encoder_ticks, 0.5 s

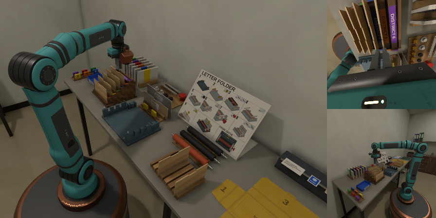R joints -26 -11 105 0 86 118, 495 212 211, 0 0 -100, 100 -4 0, 8. Camera -162 -809 802, 58 56 -59, 72 -69 6
1752,1923,3246,2049,3023,3393,8

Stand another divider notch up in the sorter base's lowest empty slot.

1924,1840,3312,2047,3036,3050,9
